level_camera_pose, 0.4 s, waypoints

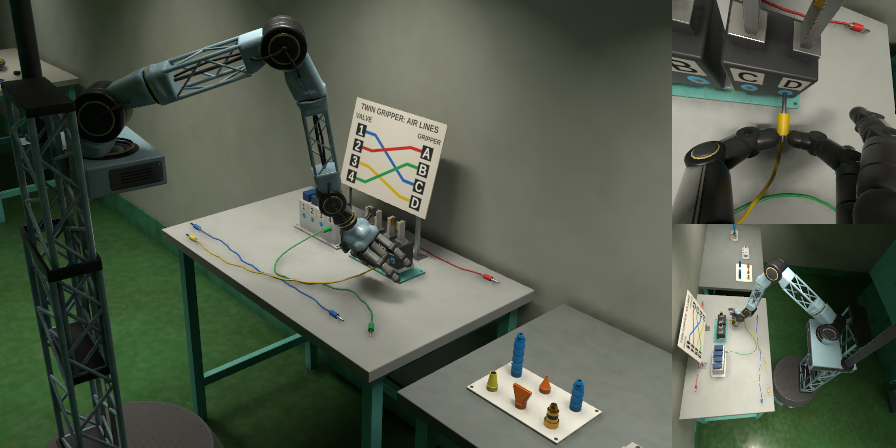R 127 1052 2034, 51 84 15, 62 -24 -74, 8, tips 0 -18 159, 30 94 176, 0 13 160, -30 95 176. Base. Camera 1116, 0 41 91, 100 0 0
R532763758551584515562476426008t500500500i500500500m500500500r500500500 B500500500

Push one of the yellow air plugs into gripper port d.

R534763760551584515562476425000t500518488m500475483r500499500 B501500500
